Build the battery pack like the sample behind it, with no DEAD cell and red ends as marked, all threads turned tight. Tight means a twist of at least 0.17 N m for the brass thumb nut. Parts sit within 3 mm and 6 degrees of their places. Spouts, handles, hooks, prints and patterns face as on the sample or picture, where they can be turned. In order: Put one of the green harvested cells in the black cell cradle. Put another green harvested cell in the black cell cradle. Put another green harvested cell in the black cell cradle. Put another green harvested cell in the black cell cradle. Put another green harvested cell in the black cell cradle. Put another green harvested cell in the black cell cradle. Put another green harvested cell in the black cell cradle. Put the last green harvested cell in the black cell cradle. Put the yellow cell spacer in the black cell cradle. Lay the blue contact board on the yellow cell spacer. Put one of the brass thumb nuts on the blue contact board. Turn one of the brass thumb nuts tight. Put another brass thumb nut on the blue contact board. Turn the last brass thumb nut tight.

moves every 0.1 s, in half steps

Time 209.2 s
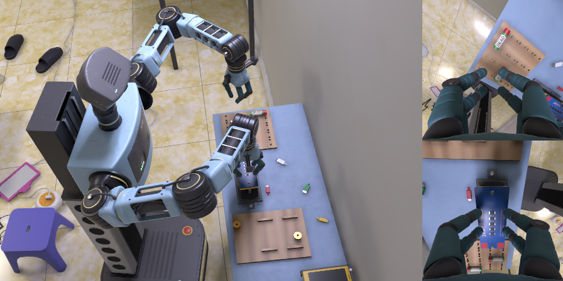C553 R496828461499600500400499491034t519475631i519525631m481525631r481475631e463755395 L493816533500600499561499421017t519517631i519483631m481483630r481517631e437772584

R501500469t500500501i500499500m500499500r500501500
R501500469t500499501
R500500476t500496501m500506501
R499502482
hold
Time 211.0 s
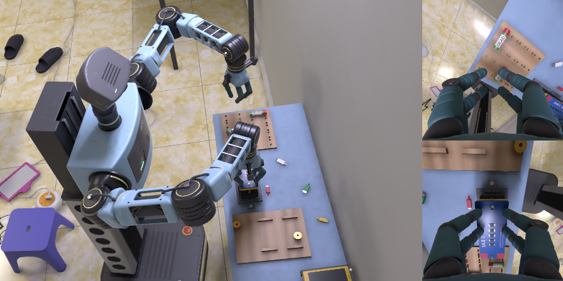C553 R497830456499600500400499491033t519475631i519524631m481524630r481476631e462755391 L493816533500600499561499421017t519517631i519483631m481483630r481517631e437772584

hold
R498510498m500500501r500499501
hold
Ri500501501
hold
Rt500500501
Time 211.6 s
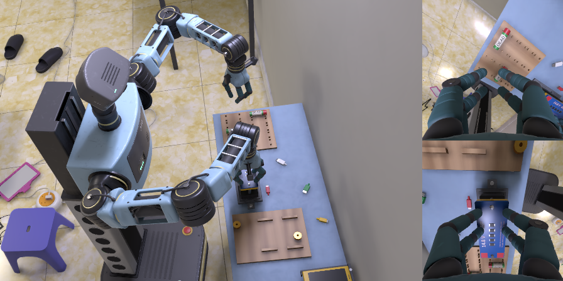C553 R497830456499600500400499491032t519476631i519524631m481524631r481476631e462755391 L493816533500600499561499421017t519517631i519483631m481483630r481517631e437772584

Rr500498501
Rm500501501
hold
Ri500502500
hold
Rr500497501
R497510496t500505500i500495500m500495500r500503500
R499506494500494500500i500495500r500505500
R500502490500486502500i500495500
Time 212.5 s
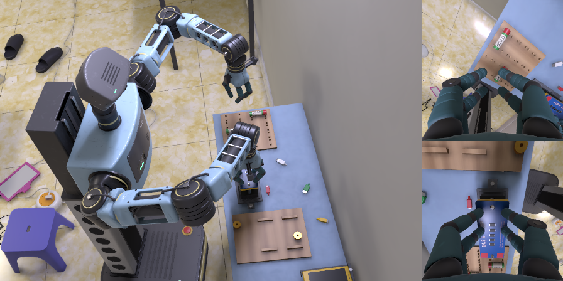C553 R497830456500600500401500489027t519478631i519522631m481522631r481478631e462755391 L493816533500600499561499421017t519517631i519483631m481483630r481517631e437772584

R505494483500472502500t500503499i500497499m500496499r500504499
R511486472500458502500t500508498i500489497m500488497r500511497
R519478460500440502500t500512496i500482494m500482494r500517494
R526476451501428504500i500483494m500483494r500516494
R532482441501422504500t500496502i500505502m500506502r500494502
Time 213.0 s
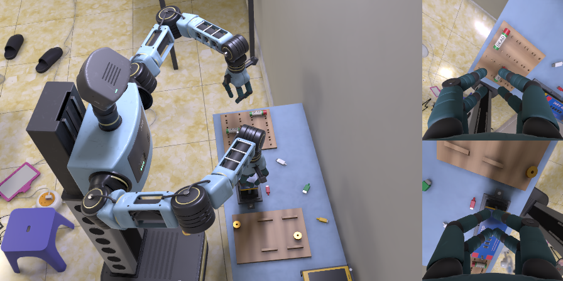C553 R500828450498600500410498457000t519491628i519506626m481506627r481493627e462756387 L493816533500600499561499421017t519517631i519483631m481483630r481517631e437772584

R526490453501438504500
hold
hold
hold
hold
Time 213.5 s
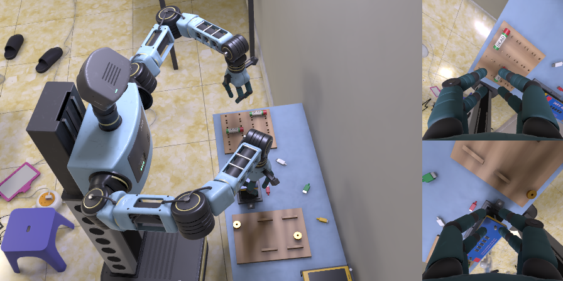C553 R503827445496600499421497438020t519482631i519518631m481519631r481482631e462758384 L493816533500600499561499421017t519517631i519483631m481483630r481517631e436772584

Ri500501500
hold
R499500496500496500500
R503498491500490500500
R509500480500478500500
R515500469502466502500
R523502457502450502500
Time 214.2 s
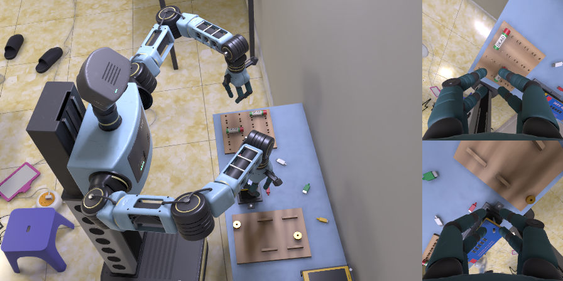C553 R504827444496600499426496433021t519482631i519519631m481519631r481482631e461759383 L493816533500600499561499421017t519517631i519483631m481483630r481517631e436772584

R531502446502438502500
R538502438502428502500
R541504434500424502500
R542506431500422502500
R542506431501420504500
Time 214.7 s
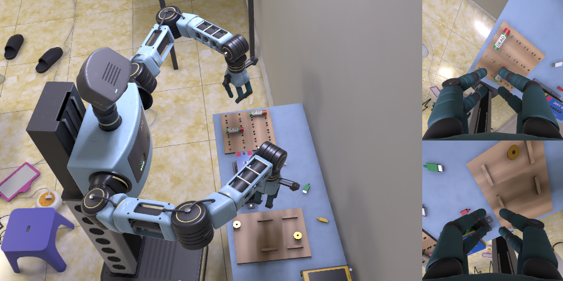C553 R512828432495600498465497406021t519482631i519519631m481519631r481481631e461762379 L493816533500600499561499421017t519517631i519483631m481483630r481517631e436772584

R544510431503420504500
R544512431503420504500
R546516431502420502500
R547518433502420502500
R547524435500420502500
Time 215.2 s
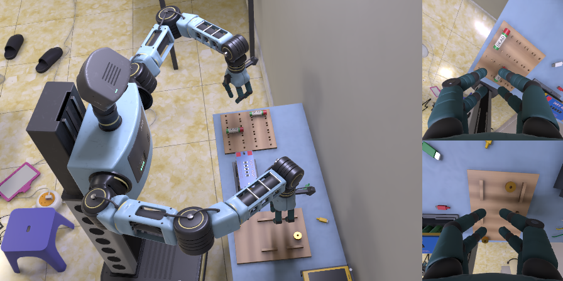C553 R521830419493600497518498402021t519482631i519519631m481519631r481481631e461767377 L493816533500600499561499421017t519517631i519483631m481483630r481517631e436772584

R544530439500420502500
R539534446500424502500
R533536455502430500500
R524532467502444500500
R516526477500458500500
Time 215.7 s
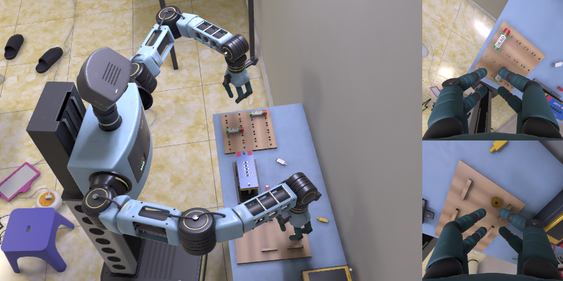C553 R528836410493600495559500419021t519482631i519519631m481519631r481481631e463772380 L493816533500600499561499421017t519517631i519483631m481483630r481517631e436772584

R508518486500474500500
hold
hold
hold
hold
hold
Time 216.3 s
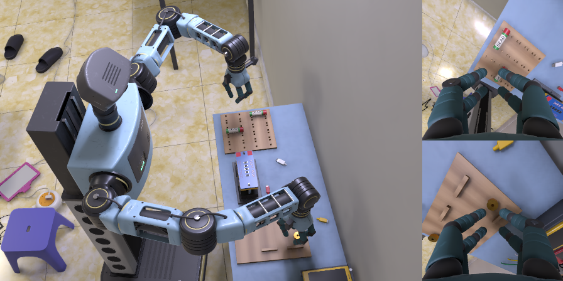C553 R530839407494600494570500429021t519482631i519519631m481519631r481481631e463774380 L493816533500600499561499421017t519517631i519483631m481483630r481517631e436772584

hold
R498510498500498500500
R497520496
R497532496
R496536499500498500500
R496532499
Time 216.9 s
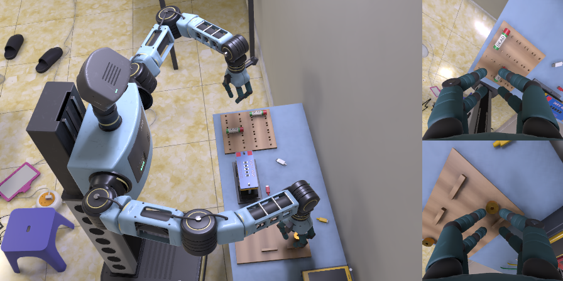C553 R530843407494600494571500430021t519482631i519519631m481519631r481481631e463776381 L493816533500600499561499421017t519517631i519483631m481483630r481517631e436772584

R496522499
R498512498
hold
hold
hold
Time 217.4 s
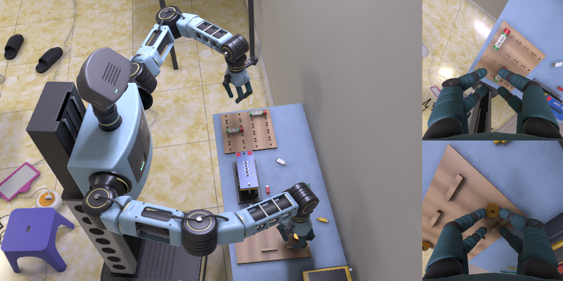C553 R530846407494600494571500430021t519482631i519519631m481519631r481481631e464777381 L493816533500600499561499421017t519517631i519483631m481483630r481517631e436772584

hold
Rt500506500i500495500m500495500r500504500
hold
Rt500506500m500495500r500505500
R498500498t500500499i500501500m500495500r500505500
Rm500495500r500504500
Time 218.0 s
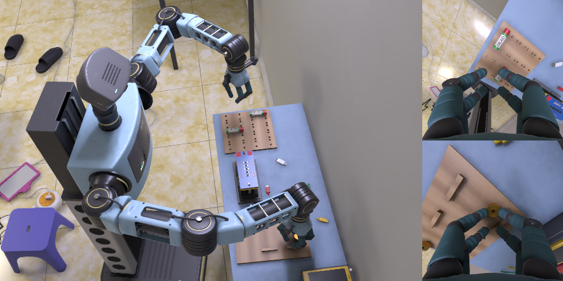C553 R530846407494600494571500430016t519485632i519517632m481514631r481486631e464777381 L493816533500600499561499421017t519517631i519483631m481483630r481517631e436772584

Rr500505500
Rt500508498i500489497m500493497r500507497
hold
Ri500490497
R496502499t500506498i500491497m500496498r500503498
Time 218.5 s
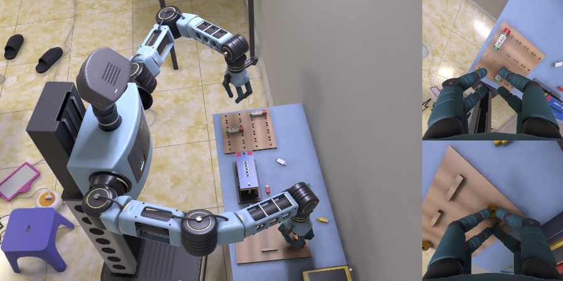C553 R530846407494600494571500430007t519489630i519513630m481507629r481493629e464777381 L493816533500600499561499421017t519517631i519483631m481483630r481517631e436772584

Rt500506498i500492497m500495498r500504498
R498504498i500490497m500494498r500505498
R496500499t500507498i500489496m500493497r500506498
R496494499t500508497i500488495m500493496r500507497
R492484503500492500500t500509496i500486494m500492496r500509496
R486472511500482500500i500485493m500490495r500510495
R476458523500468500500t500510496i500484493r500511495
R466450535500452500500t500511495i500483492m500488494r500512494e494464487
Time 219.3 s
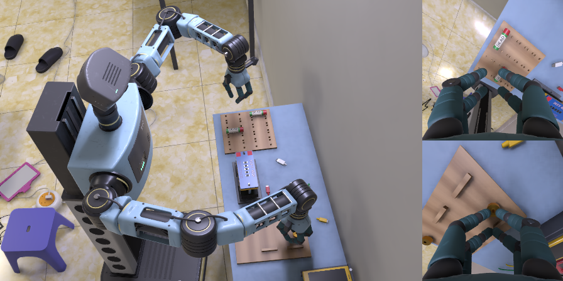C553 R529843409495600494576500436007t519490630i519513630m481505628r481494628e463775379 L493817533500600499561499421017t519517631i519483631m481483630r481517631e436772584

R456446547500436500500t500512494i500481491m500487493r500513493
R449444556500426500500
R446446561500420502500t500513494i500479490m500485492r500515492
R445448565500416502500t500514493i500478489m500484491r500516491
R444448569500414502500
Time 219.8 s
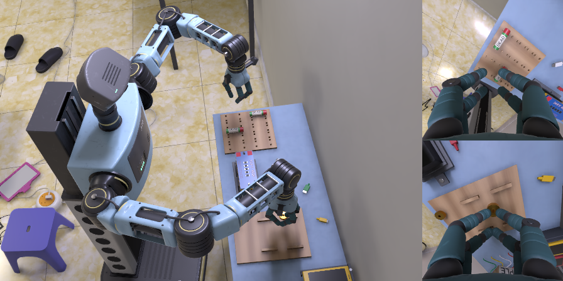C553 R521833418498600492596500472007t519490630i519513631m481505628r481494628e461768376 L493816533500600499561499421017t519517631i519483631m481483630r481517631e436772584

R442450570500414502500
R440452572500416502500
R440456574500416500500
R441462576500416500500
R441472578500416500500
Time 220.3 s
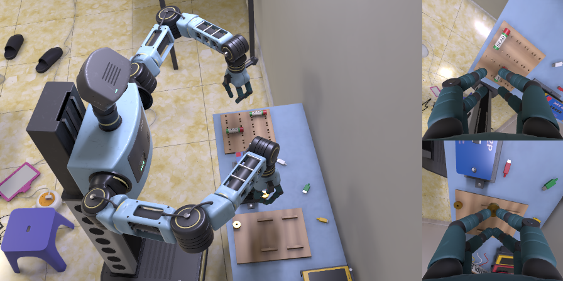C553 R509823434503600492594500534007t518490630i519513631m481505628r481494628e461763378 L493816533500600499561499421017t519517631i519483631m481483630r481517631e436772584

R444486571500422502500e506488523
R452500562500432502500
R462510548500446502500
R475516531502464502500
R485514517502478500500
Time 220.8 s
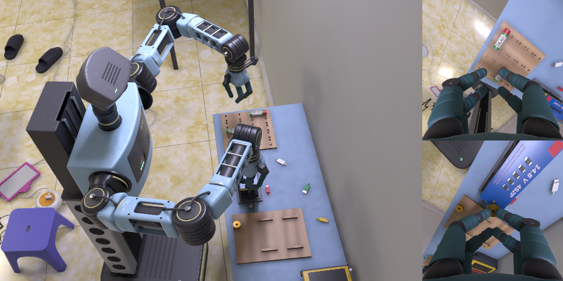C553 R501823446505600494571501571007t518490630i519513631m481505628r481494628e462762381 L493816533500600499561499421017t519517631i519483631m481483630r481517631e436772584

hold
hold
hold
R498500498
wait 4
R499500496
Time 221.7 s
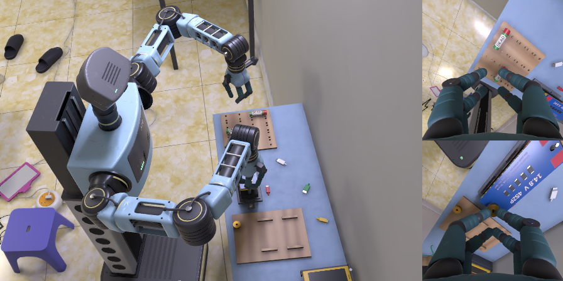C553 R500824447506600494567500574007t518490630i519513631m481505628r481494628e462763382 L493816533500600499561499421017t519517631i519483631m481483630r481517631e436772584

R501502496
R501506496
R501508496
R500510498
R498510498
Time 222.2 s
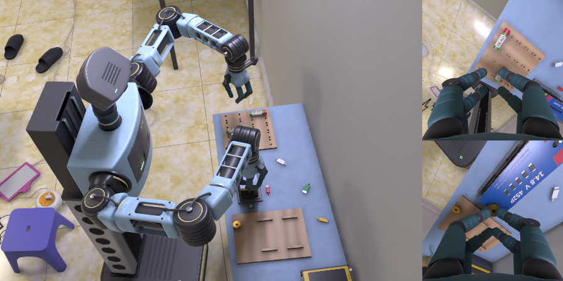C553 R501826446506600494567500574007t518490630i519513631m481505628r481494628e462763381 L493816533500600499561499421017t519517631i519483631m481483630r481517631e436772584

hold
hold
R498498498
hold
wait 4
R495500497500518502500
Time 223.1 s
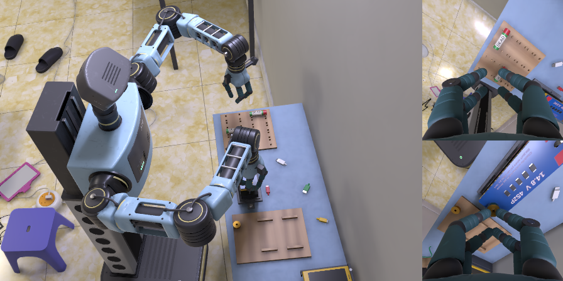C553 R501826446506600495568500574007t519490630i519513631m481505628r481494628e462764381 L493816533500600499561499421017t519517631i519483631m481483630r481517631e436772584

R493502493500542502500
R486502492498582502500
R482502491498616500500
R477502494498642500500
R475502496498654500500e499490506
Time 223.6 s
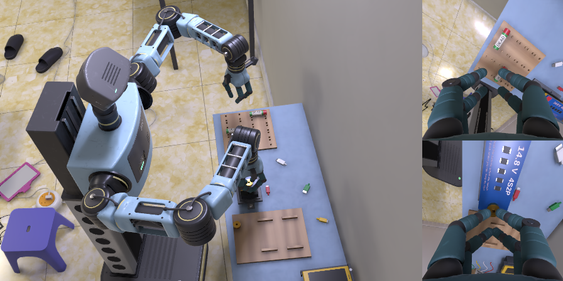C553 R499826445502600492596500529007t518490630i519513630m481505628r481494628e462763382 L493816533500600499561499421017t519517631i519483631m481483630r481517631e436772584

R474502503498658500500e499488506
R475502507498660500500e499488506
R477502510498660500500e499490506
R481502516500660500500e499490506
R485502519500660500500
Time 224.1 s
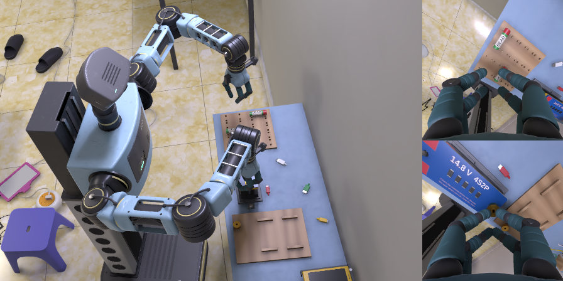C553 R494826447494600494565500424007t518490630i519513630m481505628r481494628e462761383 L493817533500600499561499421017t519517631i519483631m481483630r481517631e436772584

R489502520500660500500
R494502521500662500500
R500502522500662500500
R504502522500662500500e497482507
R509502519500660500500e496478509
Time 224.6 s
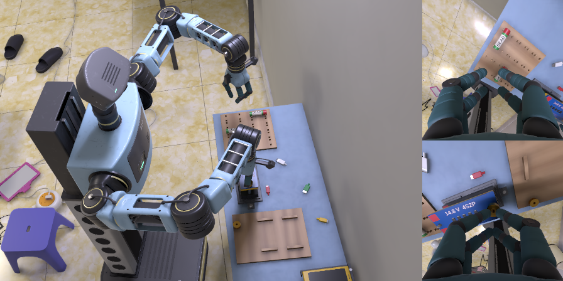C553 R494826452492600502464499407007t518490630i519513630m481505628r481494628e462758384 L493816533500600499561499421017t519517631i519483631m481483630r481517631e437772584

R513502516500660500500e494474509
R517502513500660500500
R520502509500662500500
R521502504500660500500
R522502498500660498500
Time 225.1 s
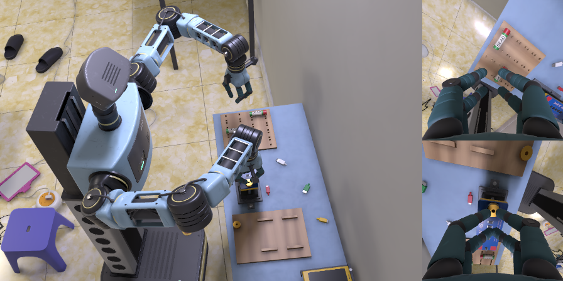C553 R497826454498600507401499486007t518490630i519513630m481505628r481494628e460753386 L493816533500600499561499421017t519517631i519483631m481483630r481517631e437772584

R521502492500660498500
R518502489500660498500e487460519
R518502485500660498500e486458523
R513502479500660498500e484456525
R510502478500662498500e483458530
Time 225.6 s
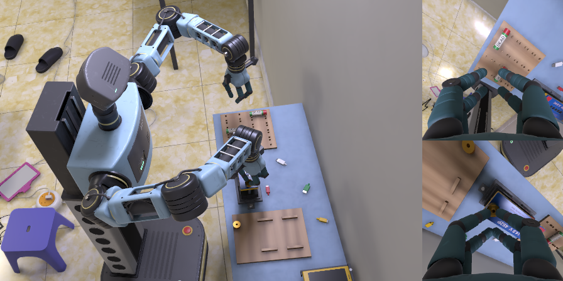C553 R501827452506600505440500580007t518490630i519513630m481505628r481494628e458746389 L493816533500600499561499421017t519517631i519483631m481483630r481517631e437772584

R504502475500662498500
R502502475500654498500
R498502480500612498500
R498502488498566500500
hold
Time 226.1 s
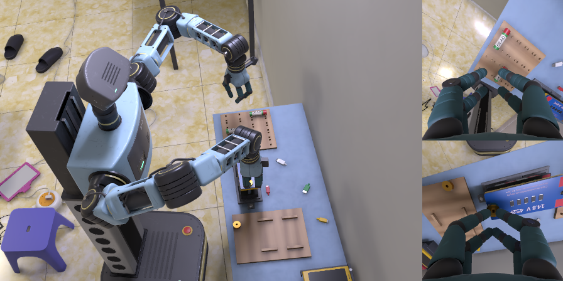C553 R502827449507600499516500599007t518490630i519513630m481505628r481494628e455739394 L493816533500600499561499421017t519517631i519483631m481483630r481517631e437772584

hold
hold
R497502496500500498500
hold
hold
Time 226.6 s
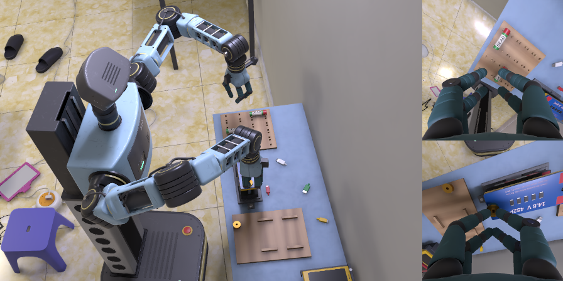C553 R502827448508600499519500598007t518490630i519513630m481505628r481494628e455739394 L493816533500600499561499421017t519517631i519483631m481483630r481517631e437772584

hold
R498500498500498500500r500515492
R498500498500492500500t500510496i500484493m500490495r500510495
R498498500500478500500t500501499i500494498m500501500r500499500
R499496504500458500500t500496501i500502501m500509503r500491503
R497494509500422500500t500495501i500503501m500510503r500491503
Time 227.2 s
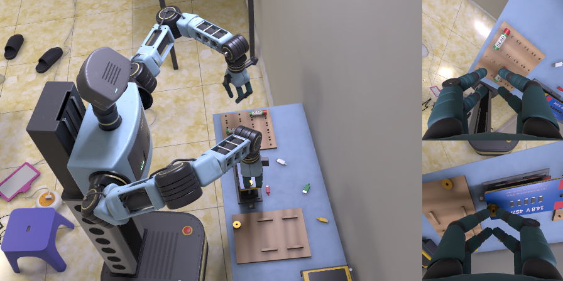C553 R502826449507600500506500600009t518488630i519513631m481509630r481491629e455739394 L493817533500600499561499421017t519517631i519483631m481483630r481517631e437772584

R495494515500386500500t500494501m500508502
R491496518500360500500t500497500
R487498519500348500500t500499500i500501500
R485498517502344500500
R480498514502342500500
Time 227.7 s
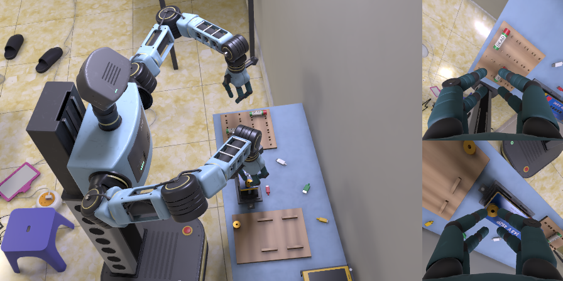C553 R500826453504600506423499564015t518484631i519515631m481515631r481485631e458746389 L493816533500600499561499421017t519517631i519483631m481483630r481517631e436772584

R479498508502340500500
R476500504502340500500e511534482
R475500498502340500500
R475500494502340500500
R478500490502340500500
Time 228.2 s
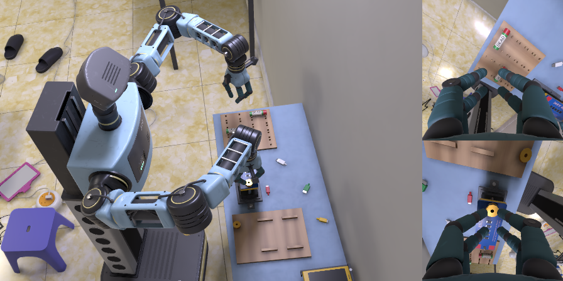C553 R496826453496600507407499464015t518484631i519515631m481515631r481485631e460753385 L493816533500600499561499421017t519517631i519483631m481483630r481517631e436772584

R479500487502340500500
R483500483502342500500
R486498480500342500500
R490498477500340500500e504516497
R496500476500340500500
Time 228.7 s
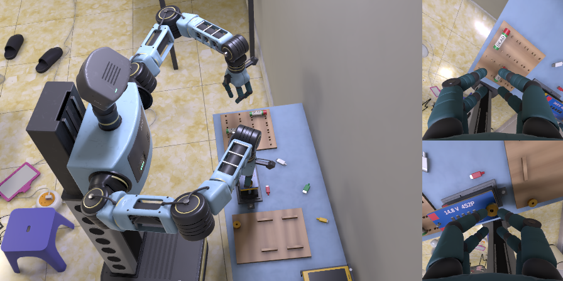C553 R493826450492600501486500401015t518484631i519515631m481515631r481485631e461758383 L493817533500600499561499421017t519517631i519483631m481483630r481517631e436772584

R500500478500340500500
R504500477500340500500
R508498478500340500500
R513498481500340502500
R516500485500342500500e502510500
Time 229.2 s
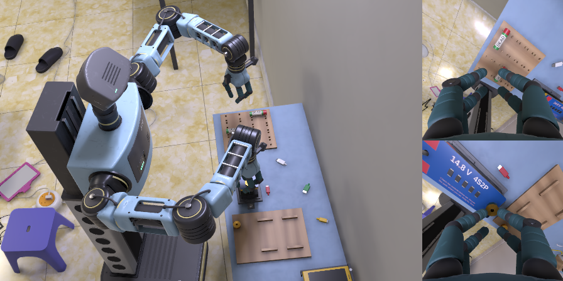C553 R495826446495600493580500440015t518484631i519515631m481515631r481485631e462761382 L493816533500600499561499421017t519517631i519483631m481483630r481517631e436772584

R519500491500342500500e502508500
R519500494500340500500e502508500
R520500498500348500500e502510500
R514502499500388500500
R508504501500434500500
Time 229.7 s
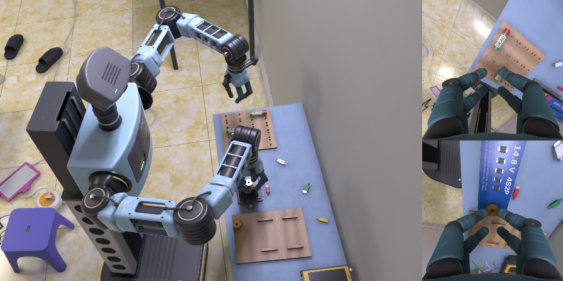C553 R499826445502600492595500530015t518484631i519515631m481515631r481485631e462763382 L493817533500600499561499421017t519517631i519483631m481483630r481517631e436772584

R502504500
hold
hold
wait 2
R498500498500498500500t500505500i500495500m500495500r500505500
R496498499500496500500i500499500
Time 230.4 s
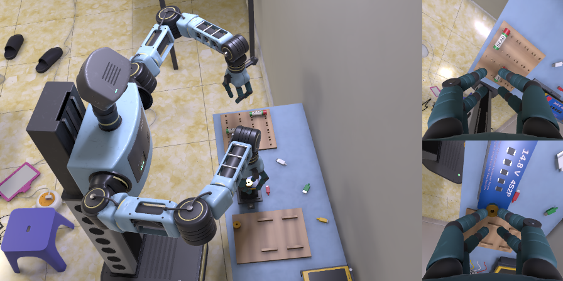C553 R499827445503600492593500537014t518485631i519515631m481515631r481486631e462763382 L493816533500600499561499421017t519517631i519483631m481483630r481517631e436772584

Rt500505500m500495500
R496500499500502500500t500504499i500493498m500495498r500506498
R495502497500516500500t500509496i500483493m500486494r500514493
R493504497500538500500t500514493i500475488m500479489r500522488
R487504496500576500500i500478490m500483491r500517491
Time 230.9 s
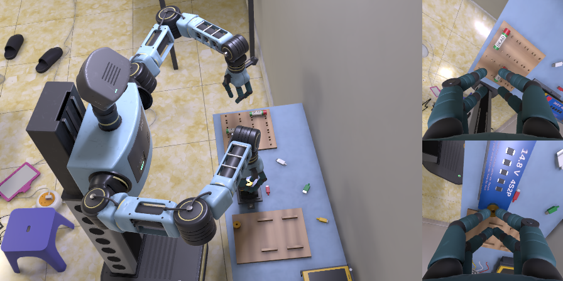C553 R499826445502600492595501532007t518489631i519512631m481506629r481495629e462763382 L493816533500600499561499421017t519517631i519483631m481483630r481517631e436772584

R481504497500614500500t500513494i500479490m500485492
R478504500500642500500m500486493r500514493
R476502504500654500500i500480491e499488504
R477502508500660500500t500512495
R480502512498662500500
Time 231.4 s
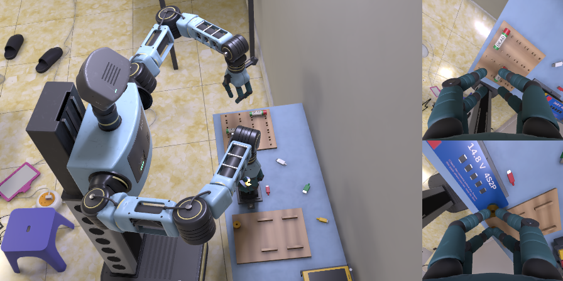C553 R495826446496600493586500449007t518489631i519512631m481506629r481495629e462762382 L493816533500600499561499421017t519517631i519483631m481483630r481517631e437772584

R482502515498662500500
R487504519498662502500t500511495i500481492m500487494r500513494
R491504520500662500500m500488494r500512494e499488506
R496504521500662500500e497482507
R500504520500662500500i500482492e497482507
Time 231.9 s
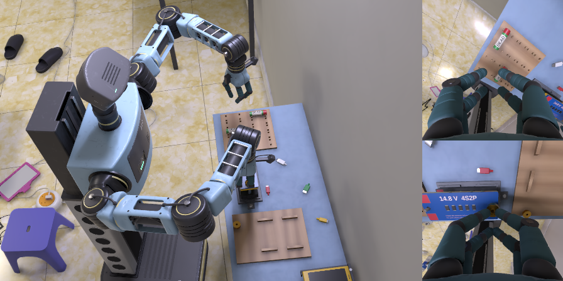C553 R493826450492600500497500400007t518489631i519512631m481506629r481495629e462759383 L493816533500600499561499421017t519517631i519483631m481483630r481517631e437772584

R506504519500662502500e495478507
R509504517500662502500t500511495i500483492m500489494r500511494
R513504514500664502500
R516504511500664500500
R518504507500664500500m500488494r500512494
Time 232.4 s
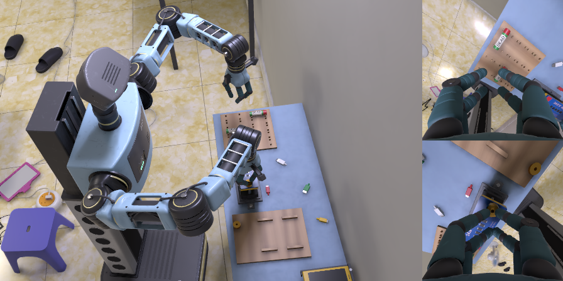C553 R496827453496600507410499455007t518489631i519511631m481506629r481495629e461755385 L493817533500600499561499421017t519517631i519483631m481483630r481517631e437772584

R518504501500662500500t500512495i500481491m500487493r500513493
R520504496500662500500
R519504491500662500500m500486493r500514493e489464520
R516504487500662500500e488460525
R513504483500662500500e487460527
